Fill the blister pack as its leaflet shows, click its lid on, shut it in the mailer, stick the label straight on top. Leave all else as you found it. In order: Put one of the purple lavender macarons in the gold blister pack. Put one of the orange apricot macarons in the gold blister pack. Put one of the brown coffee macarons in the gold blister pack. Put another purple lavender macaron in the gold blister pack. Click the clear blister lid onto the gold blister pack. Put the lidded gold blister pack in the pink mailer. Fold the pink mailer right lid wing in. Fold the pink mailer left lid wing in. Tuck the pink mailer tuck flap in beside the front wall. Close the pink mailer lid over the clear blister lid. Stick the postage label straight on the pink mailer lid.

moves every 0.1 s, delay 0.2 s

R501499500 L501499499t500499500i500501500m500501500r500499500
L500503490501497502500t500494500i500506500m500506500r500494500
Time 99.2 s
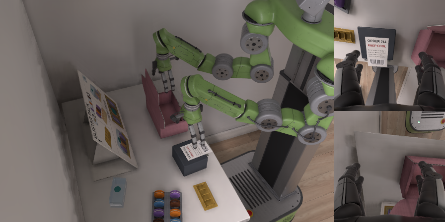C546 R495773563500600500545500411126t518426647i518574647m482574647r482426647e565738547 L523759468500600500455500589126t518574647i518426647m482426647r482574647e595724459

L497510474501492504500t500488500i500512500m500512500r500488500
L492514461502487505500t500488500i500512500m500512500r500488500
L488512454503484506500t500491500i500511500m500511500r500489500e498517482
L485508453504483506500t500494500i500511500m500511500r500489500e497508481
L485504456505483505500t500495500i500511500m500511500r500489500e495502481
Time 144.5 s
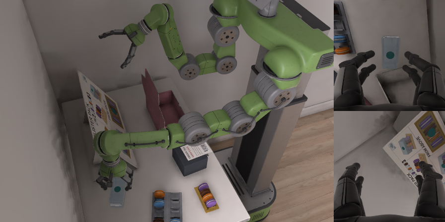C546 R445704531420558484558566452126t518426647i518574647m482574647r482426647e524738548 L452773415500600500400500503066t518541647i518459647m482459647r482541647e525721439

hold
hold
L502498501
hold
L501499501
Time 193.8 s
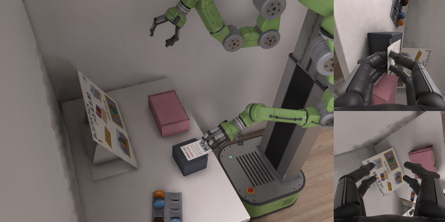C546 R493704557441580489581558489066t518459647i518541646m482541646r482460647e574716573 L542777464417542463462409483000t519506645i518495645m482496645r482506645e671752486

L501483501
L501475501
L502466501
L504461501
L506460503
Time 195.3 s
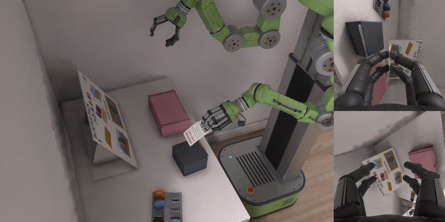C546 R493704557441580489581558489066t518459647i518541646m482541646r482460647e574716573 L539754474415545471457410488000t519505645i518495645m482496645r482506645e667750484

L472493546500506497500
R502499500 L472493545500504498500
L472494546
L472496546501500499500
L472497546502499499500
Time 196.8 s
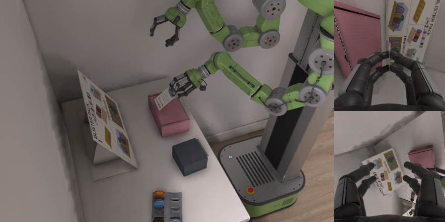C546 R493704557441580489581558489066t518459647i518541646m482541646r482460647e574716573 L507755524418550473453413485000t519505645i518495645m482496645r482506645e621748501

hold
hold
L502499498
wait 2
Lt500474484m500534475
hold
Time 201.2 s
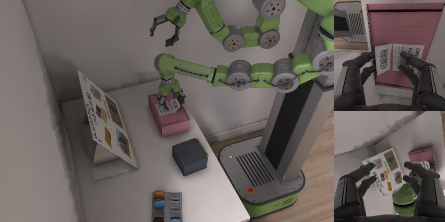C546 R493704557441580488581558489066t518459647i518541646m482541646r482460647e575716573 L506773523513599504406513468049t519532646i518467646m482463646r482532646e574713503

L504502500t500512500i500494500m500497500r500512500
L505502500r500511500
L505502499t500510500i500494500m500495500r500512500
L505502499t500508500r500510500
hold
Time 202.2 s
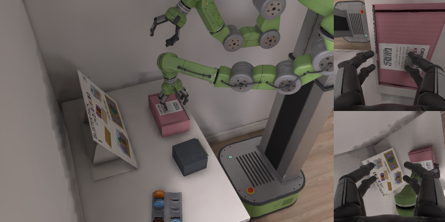C546 R493704557441580488581558489066t518459647i518541646m482541646r482460647e574716573 L509773524512599505406513468073t519548646i518459646m482459646r482546646e576715503

L498489497498501505500t500507500i500484502m500484502r500513501
L491489495498501506500t500513502
L492496496498500504500
hold
L500500499
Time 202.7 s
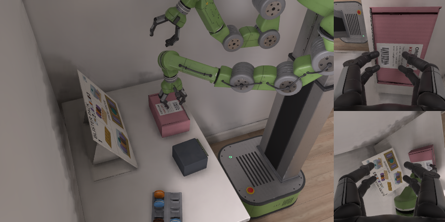C546 R493704557441580488581558489066t518459647i518541646m482541646r482460647e575716573 L507771523507600502405508469058t519539646i518465646m482465647r482535646e577715503

hold
hold
L498497498500500502500
L494497498500500504500
L493502497499500504500
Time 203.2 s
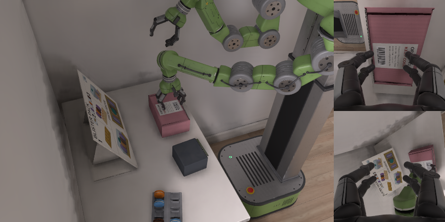C546 R492704557441580488581558489066t518459647i518541646m482541646r482460647e575716573 L505771522506600501405506468069t519543647i518457646m482457647r482543646e576715503

L495509498499500503500
L498512499
L501510499
L502505499
hold
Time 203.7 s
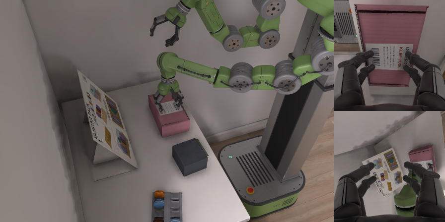C546 R493704557441580489581558489066t518459647i518541646m482541646r482460647e575716573 L502774521501600500405501468069t519543647i518457646m482457647r482543646e576716503

Lr500501501
hold
hold
hold
L502502499500500500500
L503502499500500501500r500502501
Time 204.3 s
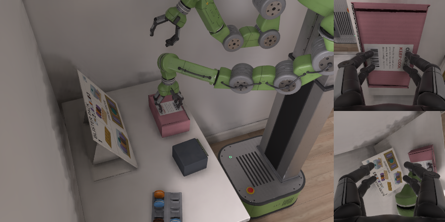C546 R493704557441580488581558489066t518459647i518541646m482541646r482460647e574716573 L502774521500600500405500468070t518543647i518457646m482457647r482542646e577717503

L503502500499500502500
L503502500499500502500r500503501
L502502499499500502500
L502502499499500502500
L502502499499500502500r500502500
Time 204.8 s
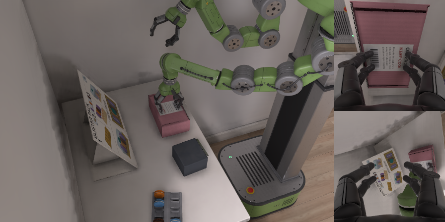C546 R493704557441580488581558489066t518459647i518541646m482541646r482460647e575716573 L502775521496600499405496468070t518543647i518457646m482457647r482542647e579719503

L502502499499501502500m500501500r500500499
Lr500499499
hold
Li500501501
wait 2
L502485499
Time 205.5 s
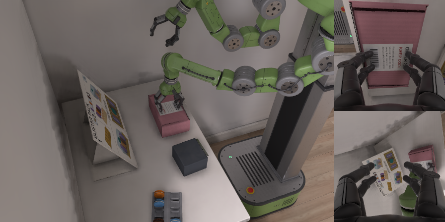C546 R493704557441580488581558489066t518459647i518541646m482541646r482460647e574716573 L502774522494600498405494469070t518543647i518457646m482457646r482543646e580721503

L503468499
L506454502499501506500
L513454504497502510500
L520454506496502511500
L525457507497501510500i500500499
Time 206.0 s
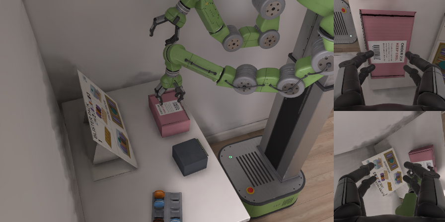C546 R492704557441580488581558489066t518459647i518541646m482541646r482460647e575716573 L503762522489599497405489470069t518543647i518457647m482457646r482543646e581719503

L525463506497499507500
L522470506498497504500
L513481504498498502500
L506491501499499500500
hold
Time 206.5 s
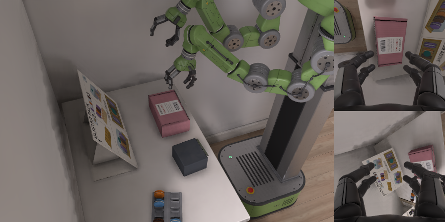C546 R493704557441580488581558489066t518459647i518541646m482541646r482460647e574716573 L513743525475596493408474470069t518543647i518458646m482457646r482543646e592719506

hold
hold
L502499500
hold
hold
hold
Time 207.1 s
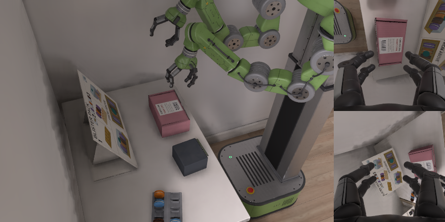C546 R493704557441580488581558489066t518459647i518541646m482541646r482460647e574716573 L514742525475597492408474469069t518543647i518458646m482457646r482543646e593718506

hold
hold
hold
hold
hold
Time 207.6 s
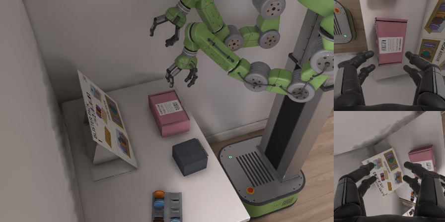C546 R493704557441580488581558489066t518459647i518541646m482541646r482460647e574716573 L514742525475597492408474470069t518543647i518458646m482457646r482543646e593718506

hold
hold
hold
hold
hold
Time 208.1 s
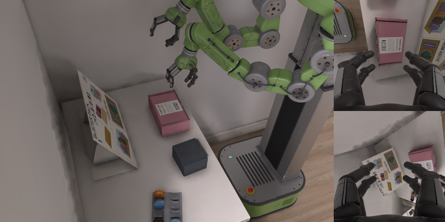C546 R493704557441580488581558489066t518459647i518541646m482541646r482460647e574716573 L514742525475597492408474470069t518543647i518458646m482457646r482543646e593718506

done
